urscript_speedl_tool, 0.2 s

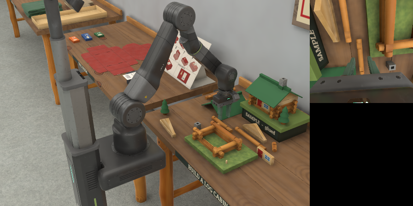R 291 966 1519, 0 100 0, -88 -1 -47, 36. Base. Camera 1036, -2 50 87, 100 4 0

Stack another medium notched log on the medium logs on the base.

speedl(in_tool([-0.027, -0.016, 0.039, 0.00, 0.00, 0.00]), a=5)
rq_move(172)
set_base([0.000, 0.000, 0.00])
